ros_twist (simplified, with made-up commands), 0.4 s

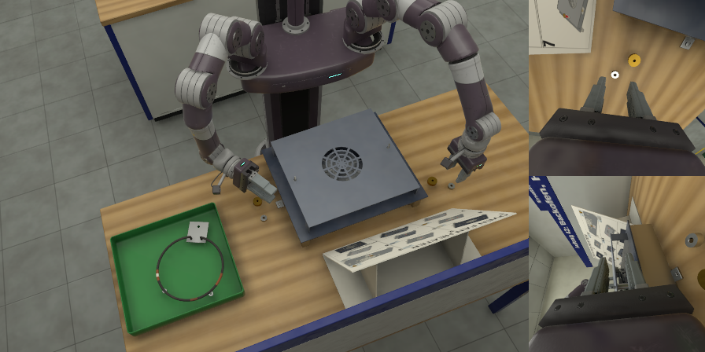R 466 -215 118, 77 62 -11, 0 -18 -98, 32. L 523 330 101, -1 0 -100, -98 -18 1, 40. Base. Camera 1088 -286 1277, -51 5 -86, 22 97 -7

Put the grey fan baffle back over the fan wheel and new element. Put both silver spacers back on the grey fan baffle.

right_twist: {linear: {x: 0.037, y: -0.038, z: -0.029}, angular: {x: -1.09, y: 0.66, z: -0.64}}
right_gripper: {position: 0.032}
left_twist: {linear: {x: -0.003, y: 0.024, z: -0.042}, angular: {x: 0.00, y: 0.00, z: 1.34}}
left_gripper: {position: 0.040}
cmd_vel: {linear: {x: 0.000, y: 0.000}, angular: {z: 0.000}}
